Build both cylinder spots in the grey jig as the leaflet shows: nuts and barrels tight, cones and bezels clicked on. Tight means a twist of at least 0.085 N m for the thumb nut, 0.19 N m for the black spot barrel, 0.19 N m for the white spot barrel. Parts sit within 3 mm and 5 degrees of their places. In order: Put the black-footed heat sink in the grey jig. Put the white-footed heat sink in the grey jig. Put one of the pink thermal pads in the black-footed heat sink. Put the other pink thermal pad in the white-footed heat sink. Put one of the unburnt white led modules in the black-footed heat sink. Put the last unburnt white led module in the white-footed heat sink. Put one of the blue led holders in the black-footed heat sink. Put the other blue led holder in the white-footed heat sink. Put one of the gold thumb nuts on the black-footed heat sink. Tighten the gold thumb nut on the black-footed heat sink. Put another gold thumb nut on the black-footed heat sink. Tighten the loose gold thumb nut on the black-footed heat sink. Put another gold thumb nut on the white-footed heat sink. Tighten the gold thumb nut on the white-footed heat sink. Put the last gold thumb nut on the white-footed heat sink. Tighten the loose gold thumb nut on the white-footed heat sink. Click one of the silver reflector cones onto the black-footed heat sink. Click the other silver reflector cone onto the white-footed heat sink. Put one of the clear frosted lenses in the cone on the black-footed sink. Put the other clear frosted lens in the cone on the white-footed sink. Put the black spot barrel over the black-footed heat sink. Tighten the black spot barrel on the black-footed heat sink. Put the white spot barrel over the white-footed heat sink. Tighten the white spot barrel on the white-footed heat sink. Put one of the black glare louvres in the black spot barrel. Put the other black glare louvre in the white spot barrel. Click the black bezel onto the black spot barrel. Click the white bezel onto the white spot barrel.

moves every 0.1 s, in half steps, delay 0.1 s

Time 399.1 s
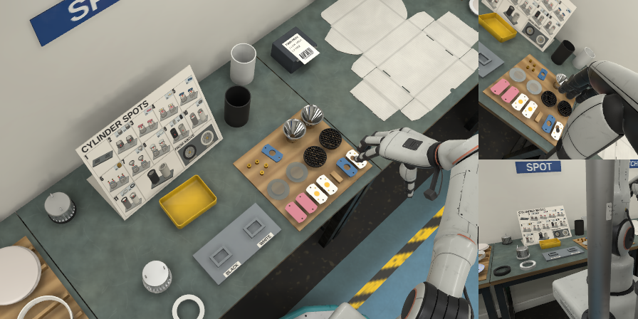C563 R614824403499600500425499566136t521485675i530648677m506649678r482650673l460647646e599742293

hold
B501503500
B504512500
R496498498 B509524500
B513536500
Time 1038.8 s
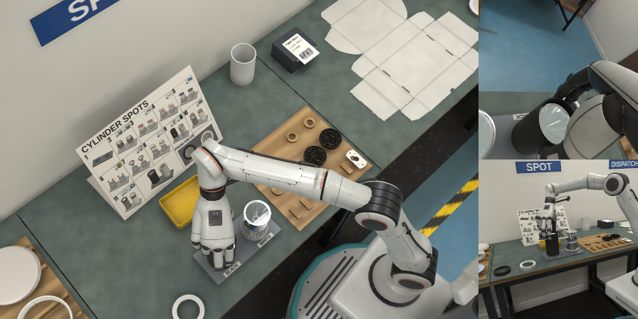C563 R504856362499600500509500400081t522514677i533617678m509616678r486557594l470555584e596792366

Rt500507499i500499499m500497499r500500499l500500499
Rt501518498i499494499m500493498r500500496l500501497
Rt502527497i499489499m500488497l501501496
Ri499489499r500500496l501501496
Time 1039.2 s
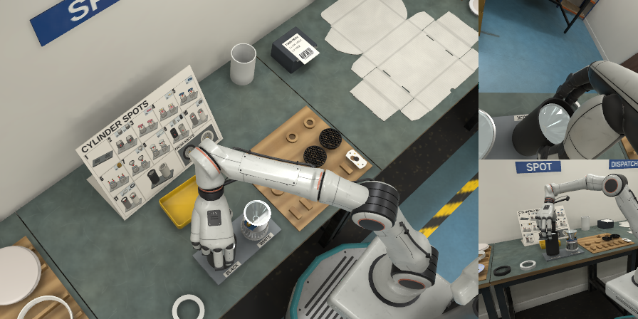C563 R504856362500600499509499400079t521515677i534615678m509615678r486557592l470556583e595792366

Rt502527497i499486499m500485497r500500496l501501497
Rr500500496l501501497
Rr500501496l500501497
Rr500501496l500501497
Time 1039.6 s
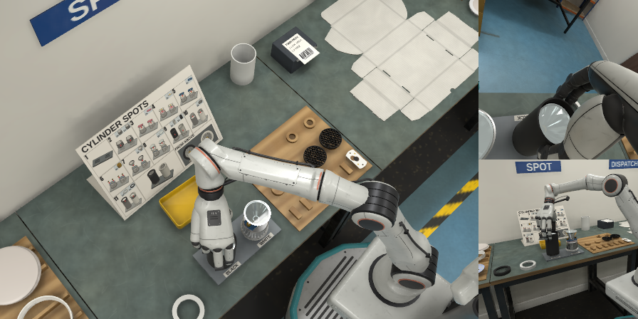C563 R504856362500600499509499400077t522516677i534614678m509614678r486557587l470557578e595792366

hold
R502498501500512500500i499488499r499501496l500501497
R502498501500544500500
R504498502500572500500
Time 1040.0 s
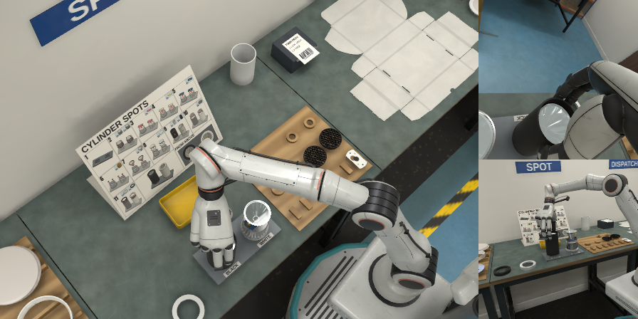C563 R504856362501600499505499400077t522516677i534614678m509614678r486558583l470559574e596792366

R504498502501586503500r500502498l500500499
R504498502501588503500
R504498502500586504500
R504498502502582505500
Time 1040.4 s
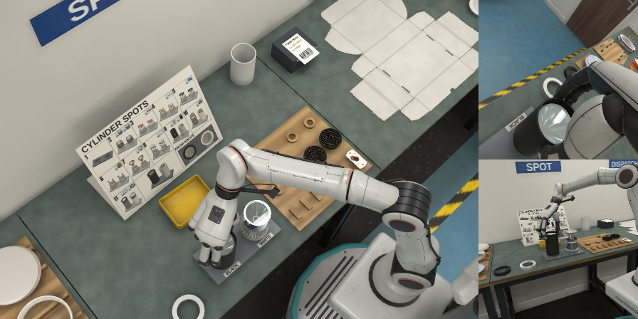C563 R504856362502600499448500414077t521516677i534614678m509614678r486560580l469559572e613783362

R504498500503572504500
R504498500503564504500t503528497i498488499r499501499
R504498500503558504500
R504498500504554502500
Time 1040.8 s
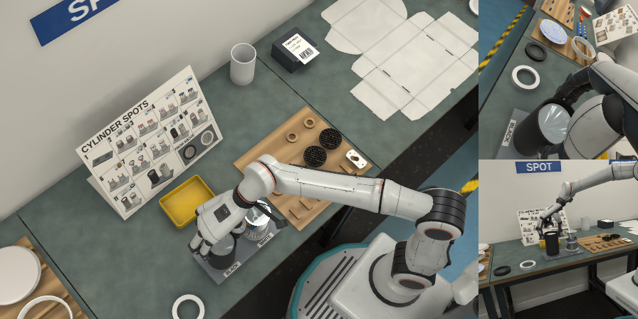C563 R504857363501600498410500456077t521516677i534614678m509614678r486561579l469559572e629779355

R504498500504552502500
R503498499502548501500
R503498499502548501500
R503498499503550499500
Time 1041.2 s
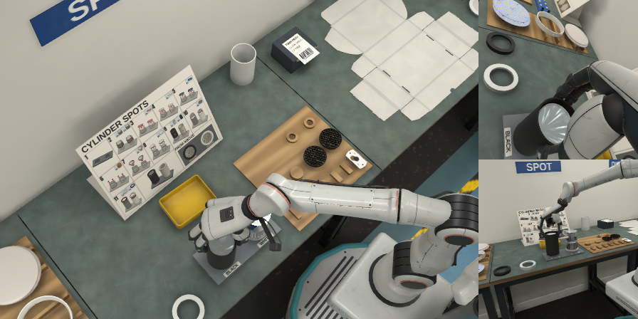C563 R504857363500600498400500494077t522516677i534614678m509614678r485561579l469559572e638778352

R503498499503548499500
R502498501503548499500
R503498499501552498500
R503500499501556498500
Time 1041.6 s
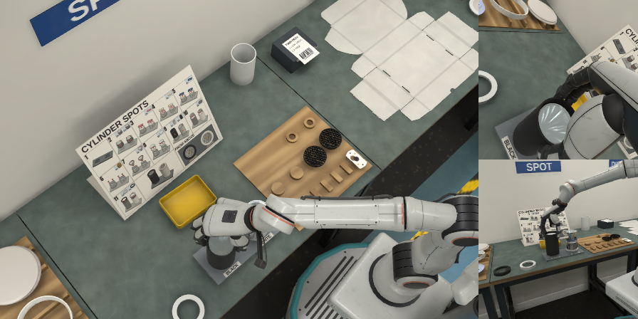C563 R504857363500600498405500532077t522516677i534614678m509614678r485561579l469559572e640778352

R503498499503562499500
R503498499502570496500
R500498500502580496500
R500498500502588496500
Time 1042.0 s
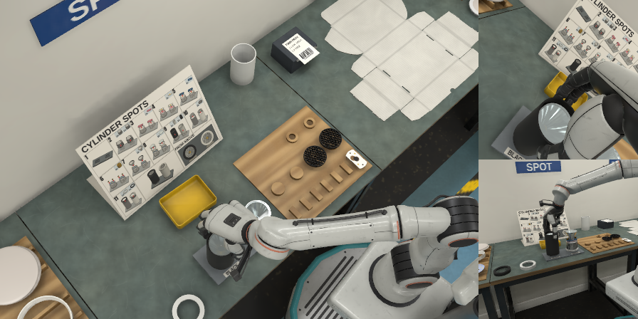C563 R505857363499600498430500572077t522516677i534614678m509614678r485561579l469559572e634778351

R501498498502590496500
R501498498502590496500
R500498500500590496500
R500498500500588496500
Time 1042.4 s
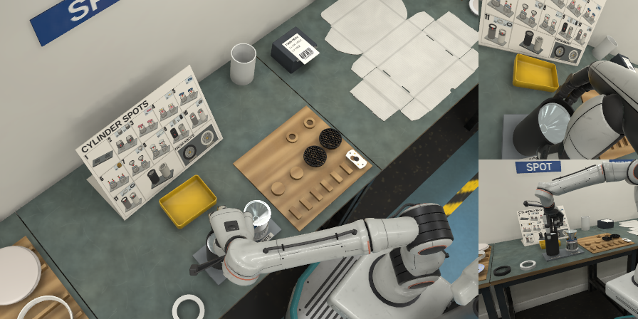C563 R505857363498600499491500600077t522516677i534614678m509614678r485561579l469559572e616782347

R500498500500582496500
R503498499499568497500t502518498i499492499m500491498
R502500501499538497500t500504500i500498500m500498500
Rt500499500i500501500m500501500
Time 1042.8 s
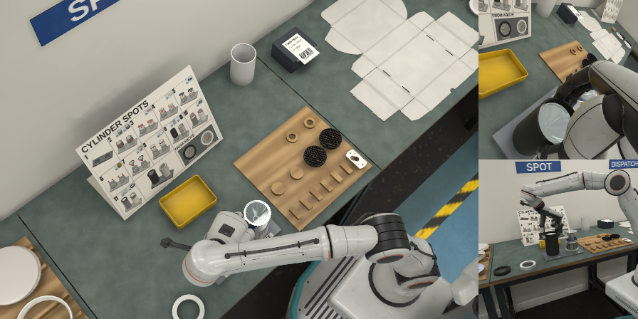C563 R505857363499600500550501586078t522516677i534614678m509614678r485561579l469559572e596791345

Rt500499500i500501500m500501500
Rt500499500i500502500m500502500
R503498499500500500500t500498500i500503500m500502500
Rt500496500i500505500m500505500r500499502l500499502
Rt500497500r501495505l501496504
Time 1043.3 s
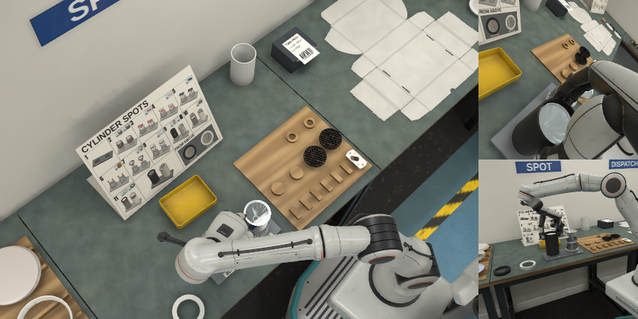C563 R505857363500600499555501584083t522513677i534617678m509617678r485561579l469559572e594792346

R502498501t499500500i500502500r500497508l501499506
Rr500499505l501499504
R502498501500490500500r500500503
R502498501500462500500t500501500r500500503l500500502
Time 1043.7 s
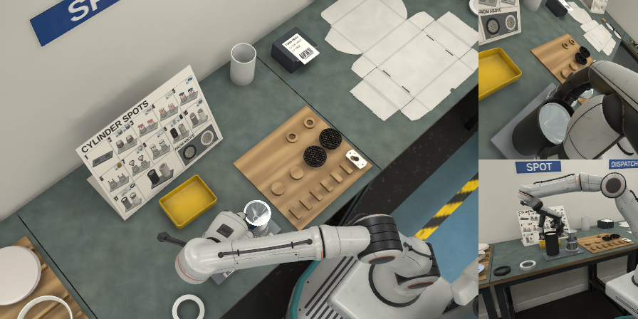C563 R505857363500600499555500584089t521511677i534621678m509621678r486557587l469557578e594792345

R504498500499436502500l501500502
R504496500499422502500r500500503l501500502
R502494501499414502500r500500503l501500502
R502496501499408502500r500500503l500500502
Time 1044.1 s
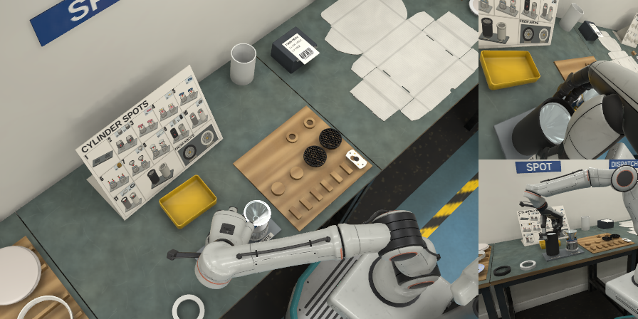C563 R505857363501600499515501599088t521511677i534621678m509621678r486557590l469556580e606785346

R504496500498406504500r500500503l500500502
R504496500497408505500l500500502
R502496501499410506500
R502496501499416506500l501499501
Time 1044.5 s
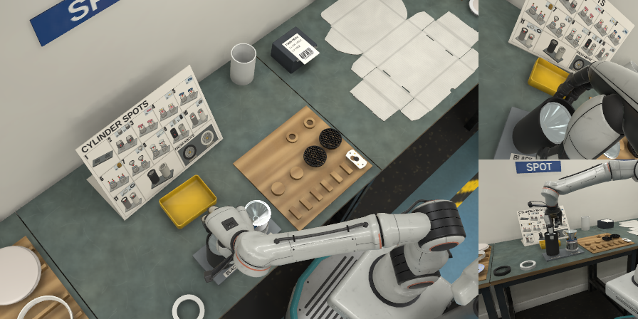C563 R505857363502600499447502585088t521512677i534621678m509621678r486557593l469556583e627779350

R504496502498428504500l501499501
R504496502498442504500
R502496501498448504500
R501496503498450504500
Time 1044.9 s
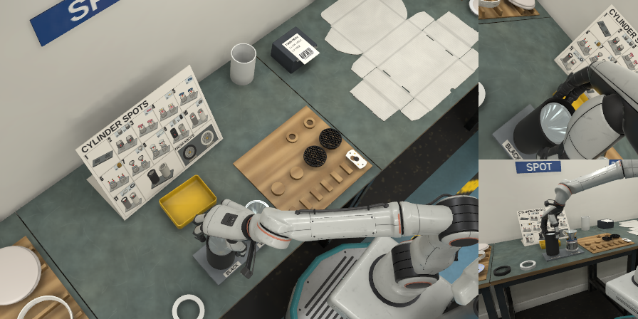C563 R505857363502600500410502543088t521512677i534621678m509621678r486557594l470555584e638778352

R503498504498452504500
R503498504498452504500
R503498504499452502500
R501498503497452501500
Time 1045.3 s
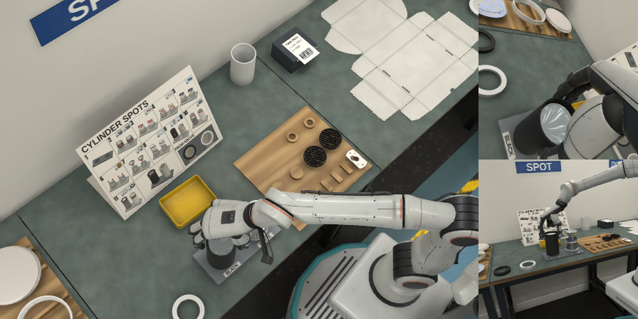C563 R505857363501600500400501506088t521512677i534621678m509621678r486557594l470555584e639778352

R502500501497450501500
R501498503497448501500
R502498501498448499500
R500498500498444499500
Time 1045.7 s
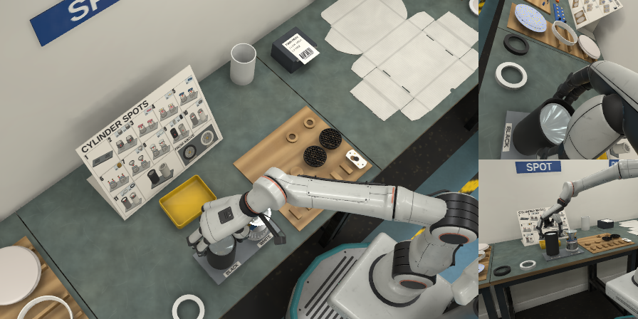C563 R504857363500600500405500468088t521512677i534621678m509621678r486557594l470555584e634778354

R502500501498434499500
R501500503496428498500
R501500503496422498500
R502500501499416497500
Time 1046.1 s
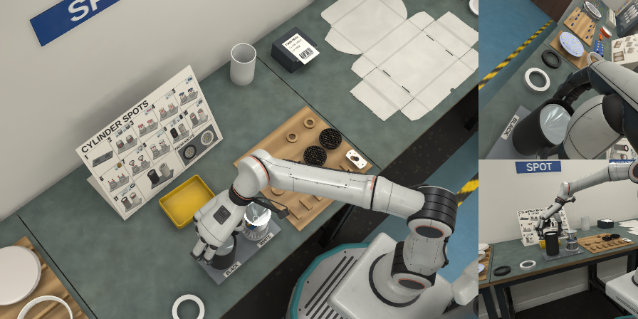C563 R504856362499600500432500427088t521512677i534621678m509621678r486557594l470555584e621780358

R502500501499412497500
R502500501498414495500
R502500501498426495500t500503500i500496500m500497500
R501500498498458495500t500508500i500491500m500491500
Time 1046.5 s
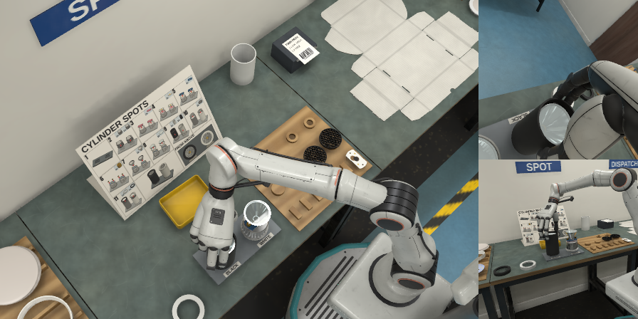C563 R504856363498600500490500400088t521512677i534621678m509621678r486557594l470555584e602788365

R503498499500488496500t500511500i500489500m500488500
Rt500502500i500501500m500501500
Rt501512499i499498500m500499499r500501497l500501497
Rt502522498i499492499m500494498r500500496l501500496
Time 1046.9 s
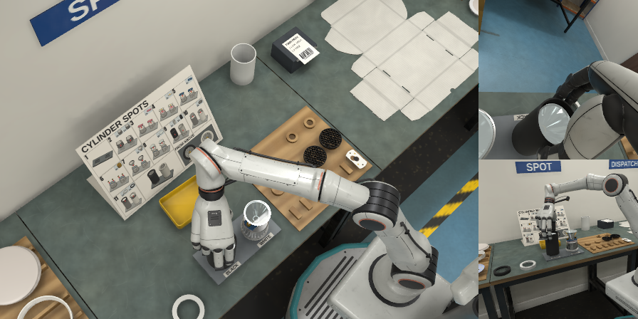C563 R504856362499600499509499400080t521514677i534615678m509615679r486557594l470555584e595792366

Rt502524497i499488499m500490497r500500496l501501496
Rt502526497i499484499m500486498r500500496l501501496
R503498499m500486498r500500496
Rr500501496l500501497
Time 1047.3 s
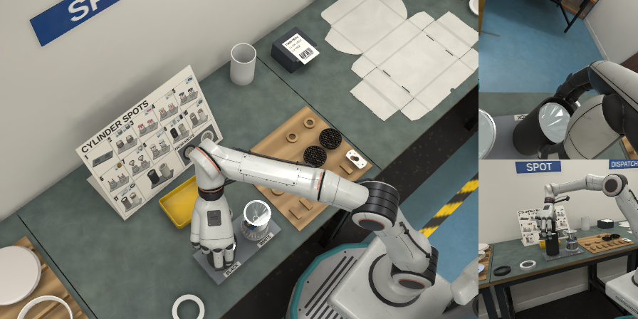C563 R504857362500600500509500400078t521517677i534616678m509616678r486557589l470557579e595792366

Rr500501496l500501497
R504498502500508500500
R504498502500538500500r500501496l500501497
R504498502500568500500
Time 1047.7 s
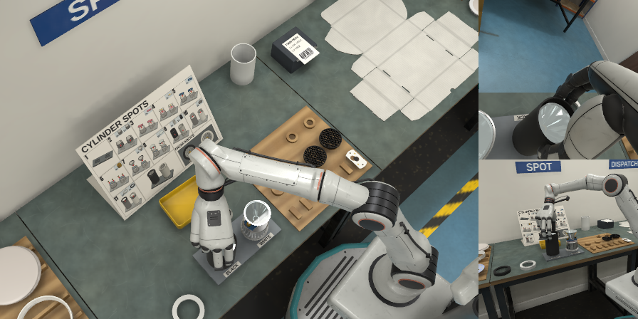C563 R504856362500600500507500400077t521517677i534615678m509615678r486558584l470558576e596792366

R504498502499584502500
R504498502501588503500r499502498l500501498
R504498500501586503500
R504498500502582505500
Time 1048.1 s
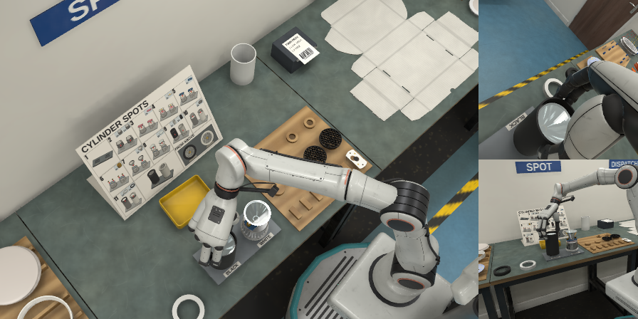C563 R504857363502600499451500413077t521517677i534615678m509615678r486559581l469559573e612783362

R504498502502574505500
R504498500503564504500
R504498500504560502500
R504498500504556502500
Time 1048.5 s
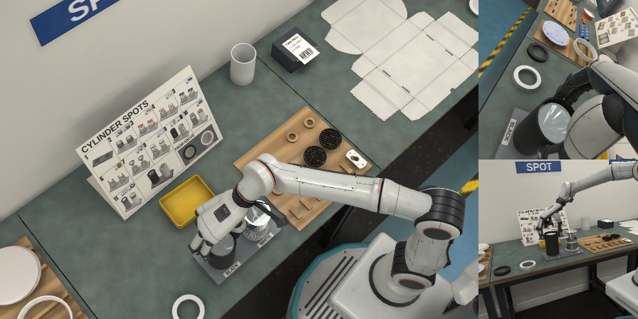C563 R504857363501600498412500453077t521517677i534615678m509615678r486560580l469560572e629779356

R504500500502552501500
R503500499502550501500
R503498499502550501500
R503498499502548501500
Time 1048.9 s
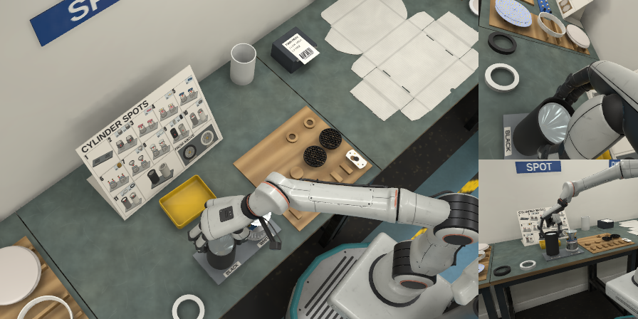C563 R504857363500600498400500492077t521517677i534615678m509615678r486560580l469560572e637778353

R503500499503548499500
R503498499503548499500
R503498499501550498500
R503500499501556498500t504527497m499488498r500501499
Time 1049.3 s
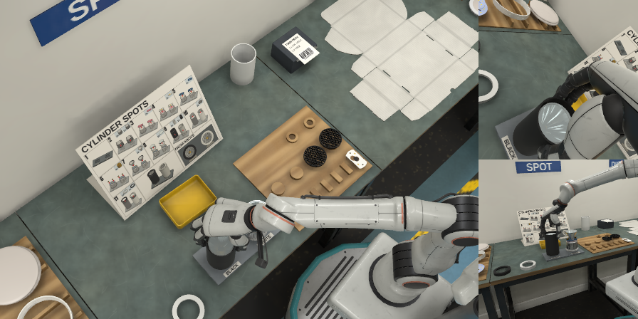C563 R504857363500600499404500529077t521517677i534615678m509615678r486560580l469560572e640778352

R501500498501562498500
R501498498501568498500
R503500499502578496500
R503500499502586496500
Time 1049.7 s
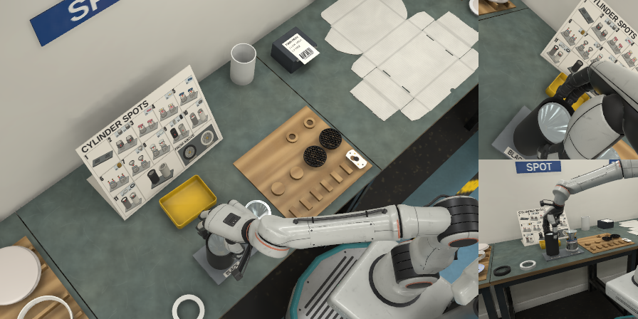C563 R505857363499600498428500570077t522517677i534615678m508615678r486561579l469560572e635778351

R501498498502590496500
R500498500500592496500
R500500500500590496500
R501500498500588496500
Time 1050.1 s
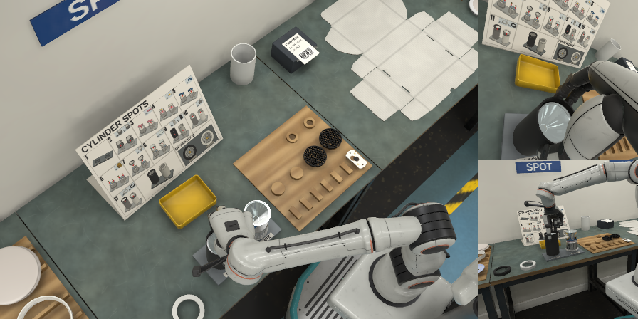C563 R505857363498600499488501599077t522517677i534615678m508615678r486561579l469560572e617781348

R501498498500584496500t501527496
R502500501500576496500
R502500501499546497500
Rt507527497
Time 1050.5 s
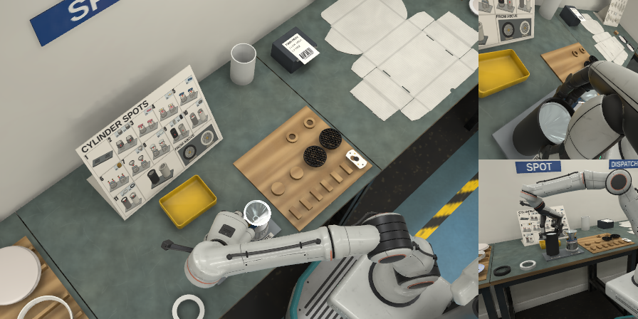C563 R505857363499600500548500587077t518517677i535615678m509615678r486561579l469560572e596790345

hold
hold
R503498499498516499500t510527497i497486498
R503498499500526500500
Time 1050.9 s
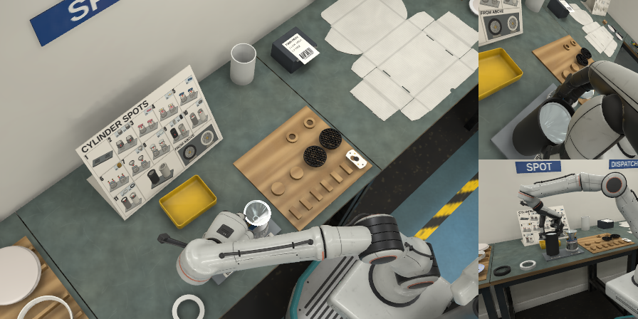C563 R505857363500600500553500585077t517517676i535615678m509615678r486561579l469560572e594792345

R502500501500520500500
R504500500t513526497m500487497
Rt515527497
hold
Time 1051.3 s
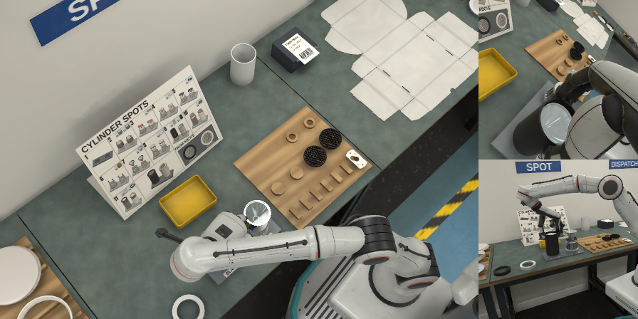C563 R504857363500600500561500579076t515517676i536614678m509615678r486561579l469560572e591794346

Rt512520498i497490499m499490498
Rt504507500i499497500m500497500
Rt499500500i500501500m500501500
Rt499499500i500501500m500501500
Rt500499500i500501500m500502500
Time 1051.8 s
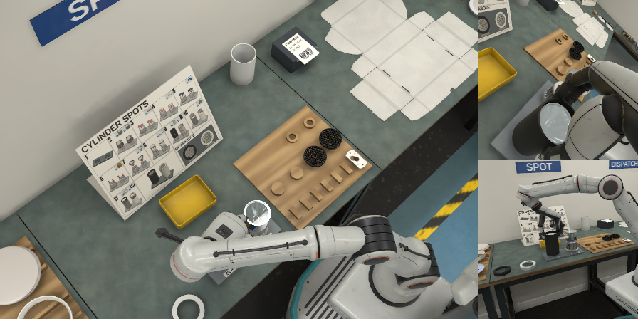C563 R505857362500600500562500578080t515515676i536615678m509617678r486561579l469560572e591794346

Rt500498500i500502500m500502500
Rt501495500i499506500m500505500r500499502l500499502
Rt504490500i498513500m500510500
Rt505491500i498510500r500497508l501497507
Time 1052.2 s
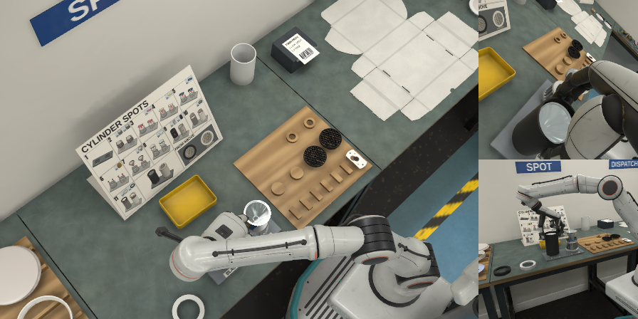C563 R505857362500600499563500577088t516511676i535620678m509621678r486560580l469559573e590794346

Rt504495500r500498506l502496506
Rl501498507
Rt501500500r500500503l501499505
Rl500501504
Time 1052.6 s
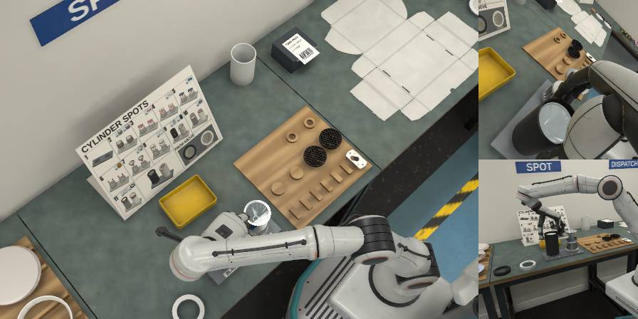C563 R505857362500600499563500577102t520504676i534628678m510628678r486558587l470555581e590794346

Rr500500503l500500503
Rr500500503
Rr500500503
Rr500500503
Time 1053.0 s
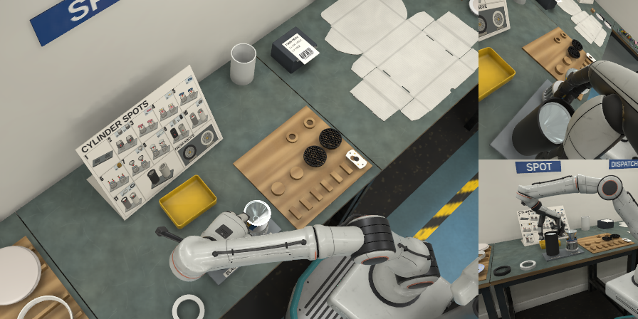C563 R505857362500600499563500577102t521505676i534628678m510628678r486558591l469555584e590794346

R502496501l501500500
R502490501e500492500
R502478501e500478500
R504462500e500464500
R504450500e500458500
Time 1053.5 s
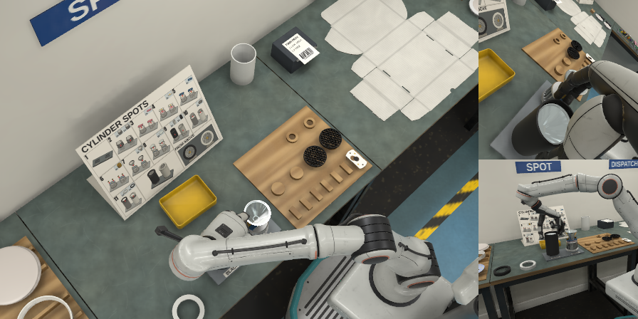C563 R505855362500600499563500577102t521505676i534628678m510628678r486558594l470555585e590792346

R502444501e500458500
R502450501e500458500
R502454501e500458500
R502456501e500458500
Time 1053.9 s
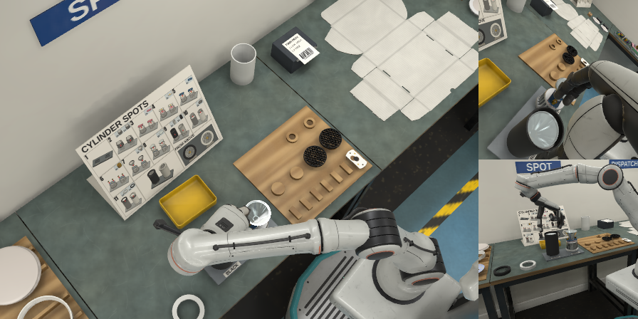C563 R505844362500600499563500577102t521505676i534628678m510628678r486558594l470555585e590783346

R502456501e500458500
R503458499e500458500
R503456499e500458500
R504458502e500458500
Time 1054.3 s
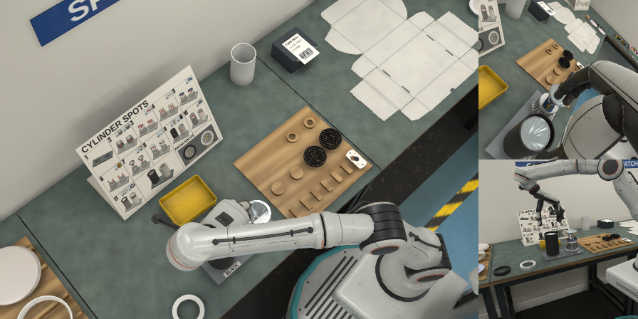C563 R505835362500600499563500577102t521505676i534628678m510628678r486558594l470555585e590773346

R504466502e500458500
R502482501e500472500
R503494499
hold
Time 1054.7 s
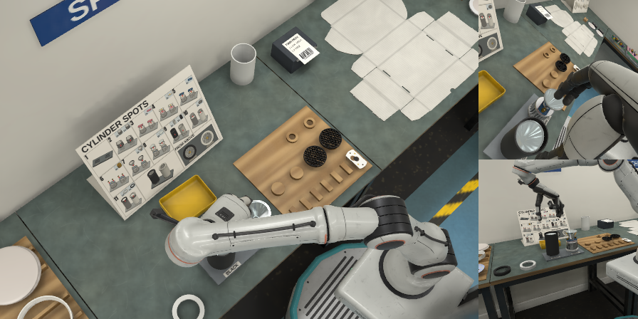C563 R505828362500600499563500577102t521505676i534628678m510628678r486558594l470555585e590765346

hold
hold
hold
R505496513499496502500
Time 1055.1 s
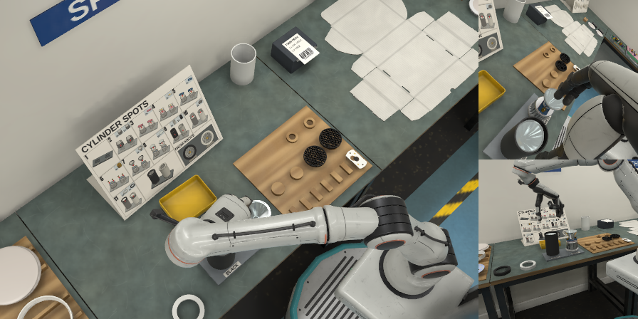C563 R505828362500600499563500577102t521505676i534628678m510628678r486558594l470555585e590765346

R506496529499494502500
R508496550500490500500
R508500563500486500500
R510506582500482500500
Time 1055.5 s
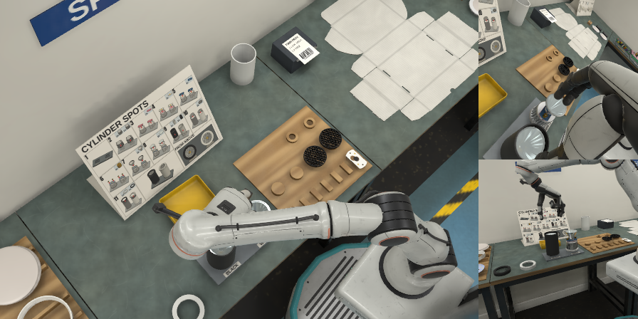C563 R505828368500600499559501580102t521505676i534628678m509628678r486558594l470555585e593763348

R513508596502480501500
R514508602502478501500
R514508603501478503500
R513510605501478503500
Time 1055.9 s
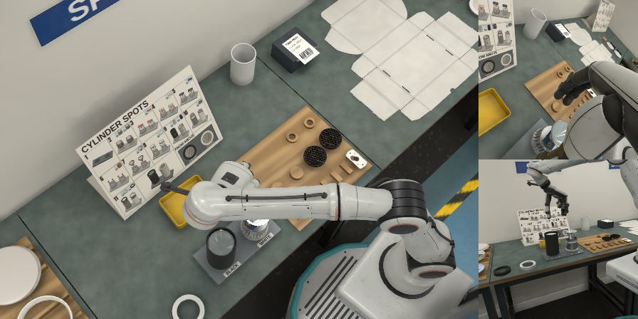C563 R507830388501600499547501589102t521505676i534628678m509628678r486558594l470555585e599759353

R515510606502476501500
R515510604504476502500
R514510603503478504500
R514512603504478502500
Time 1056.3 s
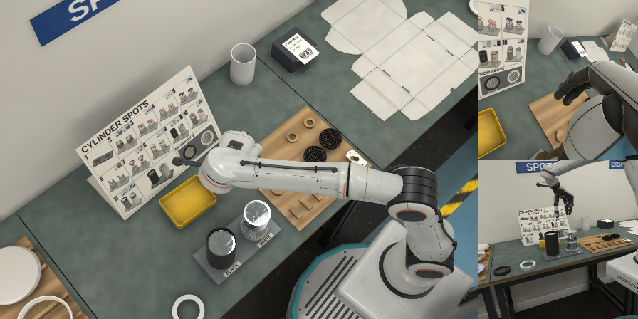C563 R509833412501600498530501595102t521505676i534628678m509628678r486558594l470555585e605756359

R514512603504478502500
R515512606503478504500
R515510606503478504500
R515510604504478502500
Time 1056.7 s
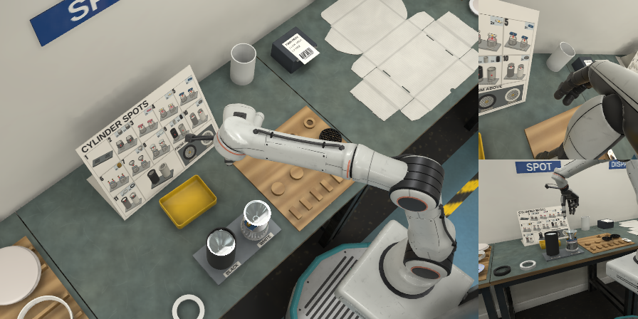C563 R512836435501600499513501599102t521505676i534628678m509628678r486558594l470555585e608756365

R513512605504476502500
R513514605503476504500
R515512606503478504500
R515512604504478502500
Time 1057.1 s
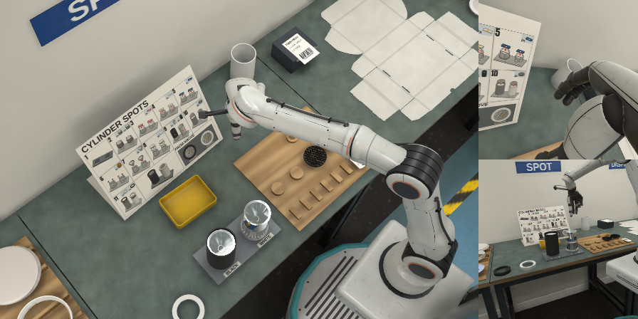C563 R514840458501600499495502600102t521505676i534628678m509628678r486558594l470555585e608758373

R514512603504478502500
R513514605503478504500
R514514608503478504500
R513514605503478504500
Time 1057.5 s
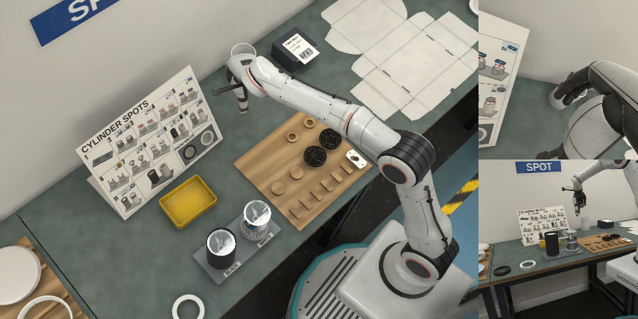C563 R516843481501600499477502597102t521505676i534628678m509628678r486558594l470555585e606762383

R513512605504478502500
R513514605504478502500
R514514603503478504500
R513514599501478503500
